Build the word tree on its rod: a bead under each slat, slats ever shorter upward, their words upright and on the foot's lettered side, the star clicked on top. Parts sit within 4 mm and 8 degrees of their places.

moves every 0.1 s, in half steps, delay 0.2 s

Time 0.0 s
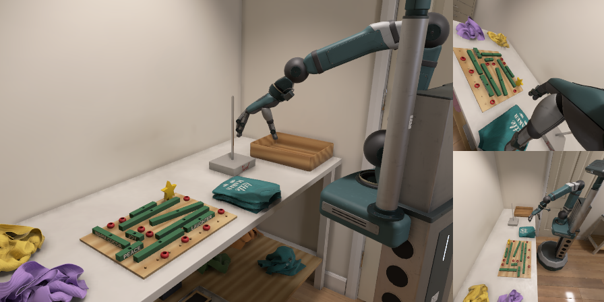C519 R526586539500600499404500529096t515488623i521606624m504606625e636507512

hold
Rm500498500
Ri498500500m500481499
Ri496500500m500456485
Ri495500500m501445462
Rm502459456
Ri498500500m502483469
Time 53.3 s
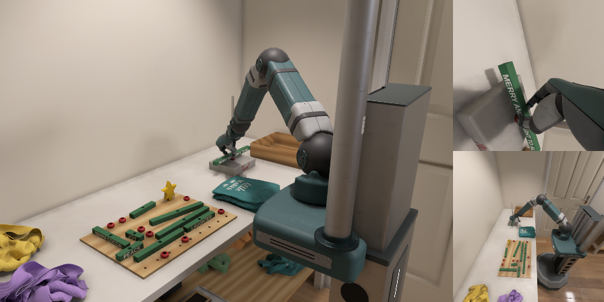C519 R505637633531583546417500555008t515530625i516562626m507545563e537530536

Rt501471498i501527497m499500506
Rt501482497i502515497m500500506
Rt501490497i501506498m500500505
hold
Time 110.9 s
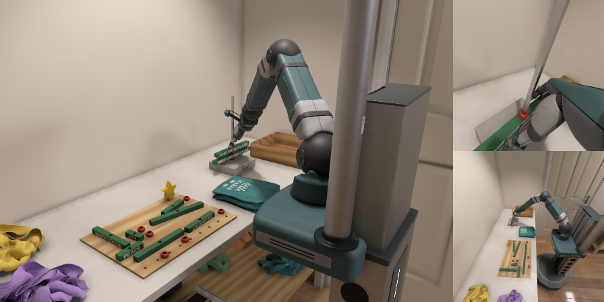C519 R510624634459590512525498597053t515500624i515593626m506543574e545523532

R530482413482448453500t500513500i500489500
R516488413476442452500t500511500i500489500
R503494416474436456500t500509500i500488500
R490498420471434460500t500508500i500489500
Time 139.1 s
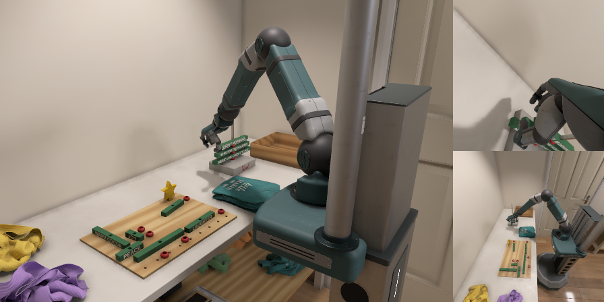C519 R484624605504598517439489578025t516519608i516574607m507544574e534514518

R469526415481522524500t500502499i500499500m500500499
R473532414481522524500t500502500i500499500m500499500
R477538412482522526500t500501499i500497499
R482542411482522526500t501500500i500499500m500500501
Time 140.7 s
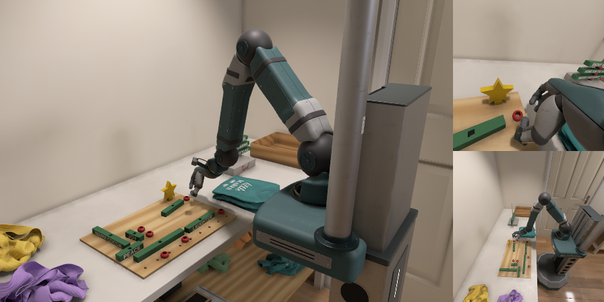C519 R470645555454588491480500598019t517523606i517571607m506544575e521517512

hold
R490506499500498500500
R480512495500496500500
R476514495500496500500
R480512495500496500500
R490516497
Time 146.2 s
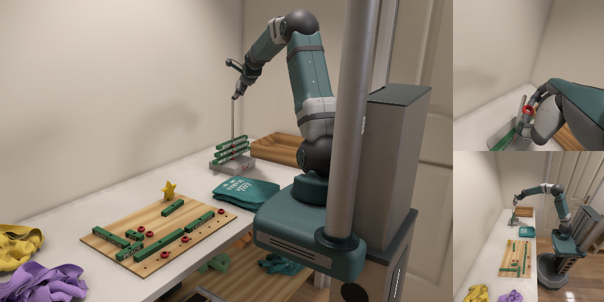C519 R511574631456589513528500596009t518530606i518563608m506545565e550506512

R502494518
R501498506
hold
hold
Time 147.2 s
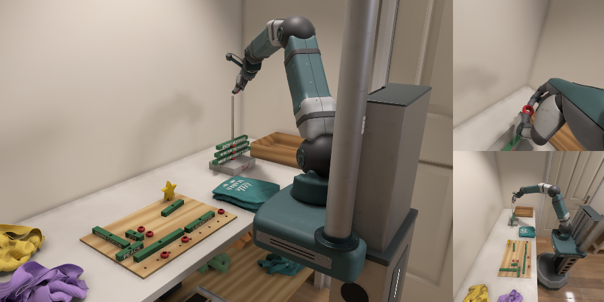C519 R511572636456589514530500595009t518530606i518563608m506545565e549508516

R485502506500498500500
R483504506
R488504502
R494506501
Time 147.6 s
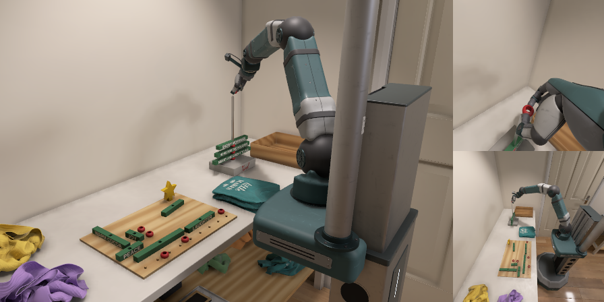C519 R509572637456589513529500596009t518530606i518563607m506545564e549509517

R498508500502500500500
R500512500
R500514500500500500500
R500516500
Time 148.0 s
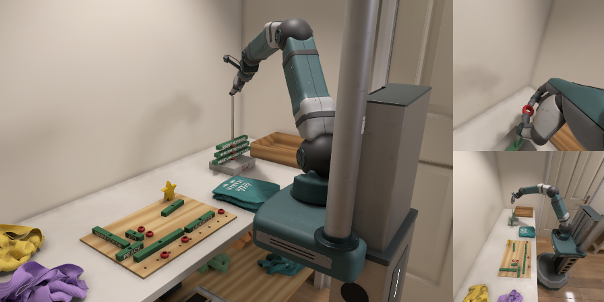C519 R508574637455588514529500596009t518530606i518563607m506545564e548510517

R500520500
R500528500
R500540500
R500564500
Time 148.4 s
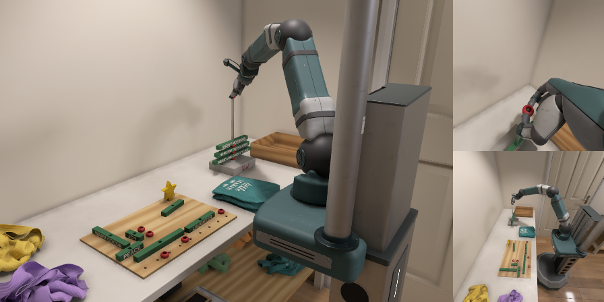C519 R508578637455588514529500596009t518530606i518563607m506545564e548510518

R500586500
R500602500
R500606500
R500602500
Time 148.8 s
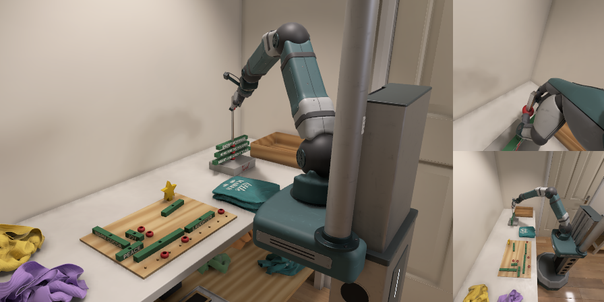C519 R508595637456589513529500596009t518530606i518563607m506545564e547514523

R500596500
R500582500
R500568500
R502550500
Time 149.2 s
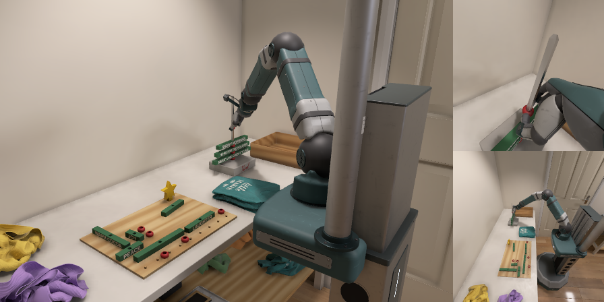C519 R507615637455589513529500596009t518530606i518563607m506545564e545521530

R502536500
R502518500
hold
hold
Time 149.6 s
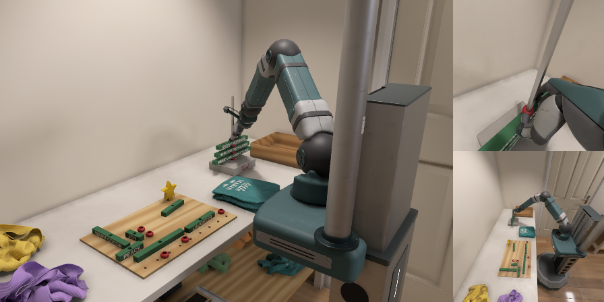C519 R508623637455588514529500596009t518530606i518563607m506545564e544525533

hold
hold
Ri500498499
Rt500501500i500499500
Rt500498500i500502500
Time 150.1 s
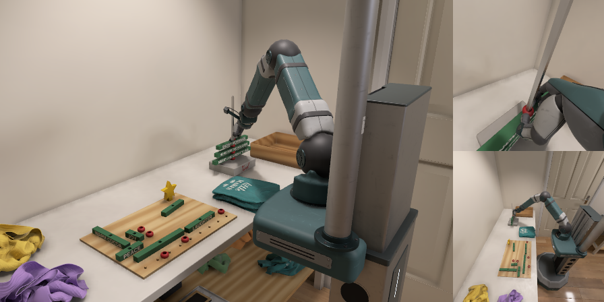C519 R508623637455588514529500596009t518530606i518563607m506545564e544525533

Rt500495500i500504500
Rt499491500i499509499m500499502
Rt499491501i499509500m500499505
Rt499496500i499505500m500499507
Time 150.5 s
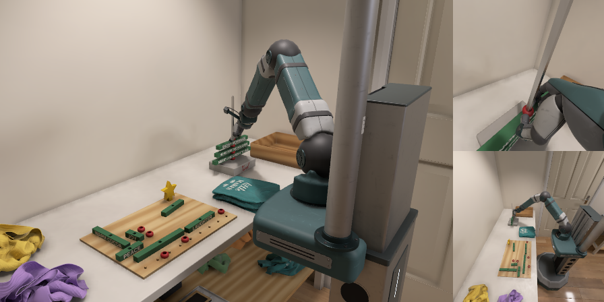C519 R508623637455588514529500596014t518526606i518566608m506545564e544525533

Rm500500506
Rm500500505
hold
hold
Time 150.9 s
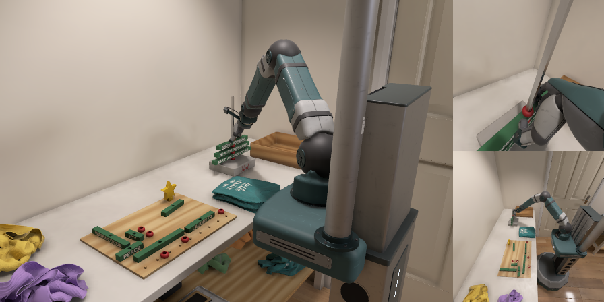C519 R508623637455588514529500596023t517520607i517573607m506543572e544525533

R500490500t498492506i498511509
R500482500t498487512i498514513
R500476498t498488512
R500476500t498493507
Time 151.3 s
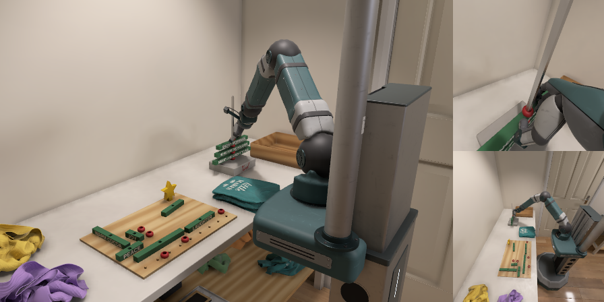C519 R508622637455588514529500596030t516516610i515579614m506543574e544524532

R500484500t498498502
Rt500499501
Rt501500500
Ri501500500
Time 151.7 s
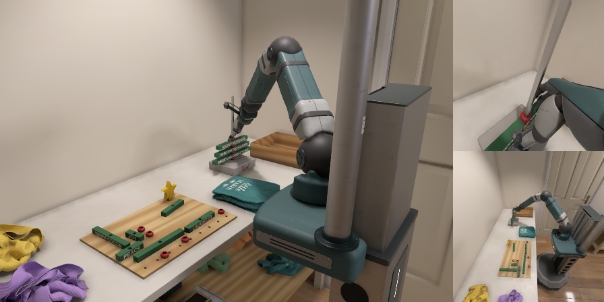C519 R508618637455588514529500596043t514507620i514587620m506543574e545522531

hold
Rt500498501i500503502
Rt501492503i500509504
Rt500487504i500514504
Rt501485502
Rt501489500i501508499
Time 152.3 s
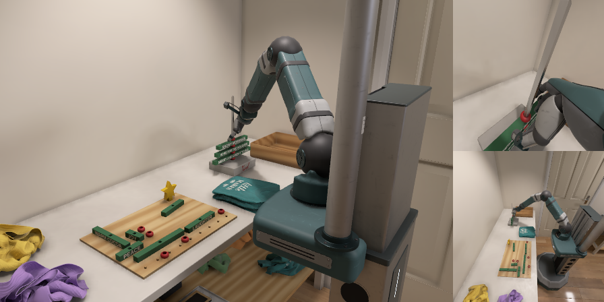C519 R508618637455589514529500596053t515502622i515595624m506543574e545522531

Rt500494499
Ri500502499
hold
hold
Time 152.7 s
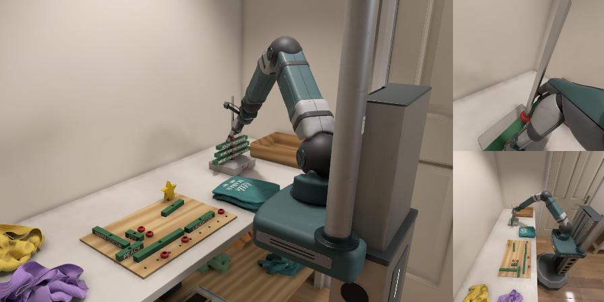C519 R508618637455589514529500596070t516488623i516604624m506543574e545522531

hold
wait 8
R510494489501496494500t500504501i500499500
R520490474502490488500t500518501i500489500
R531486448499478476500
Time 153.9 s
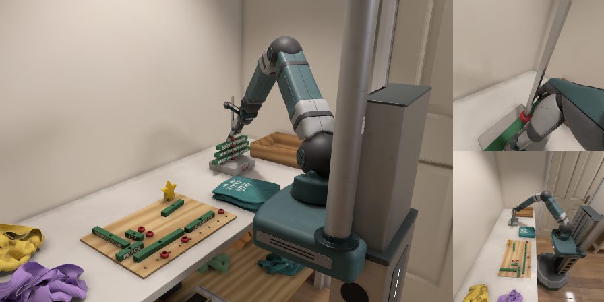C519 R508618637455589514529500596070t515488623i515601625m506543574e545522531

R536486426495468465500t500514500i500493499
R532488411491458460500t500514500i500491499
R525492404487454458500t500515500i500488500
R513498403481448457500t500514500i500488500
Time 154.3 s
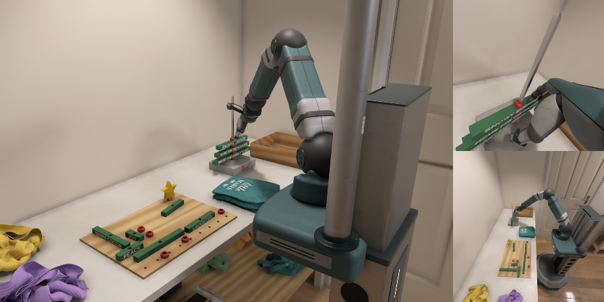C519 R514616627468595507515497599046t515505624i515590625m506543574e547516525

R503502402477446459500t500510500i500488500
R491506402475442462500t500508500i500488500
R483508403472442466500t500500499i500496500
R474510406472440468500t500501500i500497500
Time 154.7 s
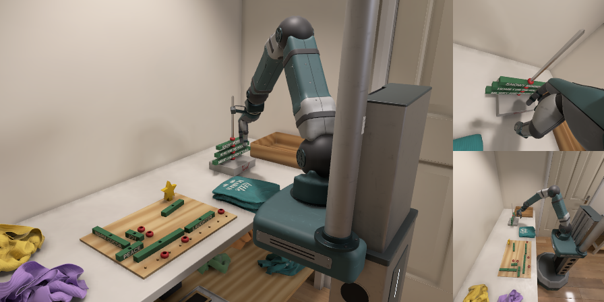C519 R518615606498600491479509597023t515521624i515576625m506543574e548508515

R470512407472438470500t500499500i500498499
R464514406471436474500t500504500i500493499m500500498
R460518408471434476500t500499500i500499500m500500501
R458518410471434478500t500503500i500497500m500500499
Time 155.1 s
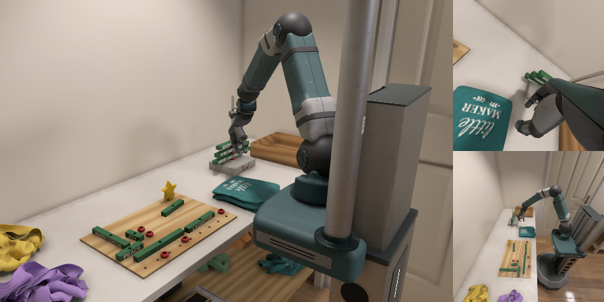C519 R515617584531593478442537573018t515524624i516569625m506543574e544506510

R455520411471434478500t500501501i500501501m500500501
R453520411470434480500t500503500i500498500
R451520413470432482500t500499500i500501500
R451520415472432484500t499500500
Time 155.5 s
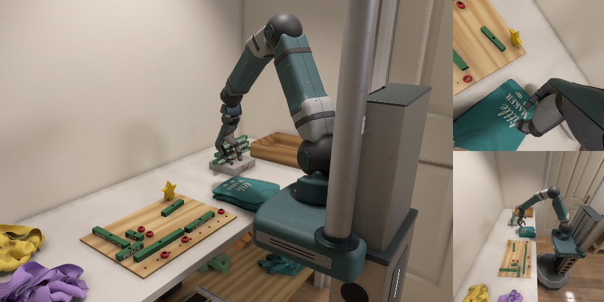C519 R508620568552583480426556537014t515526624i516566625m506543573e539507509

R453520415472432484500t500499500
R454520417472430486500
R456522420472430486500
R456522422472432486500t500501500
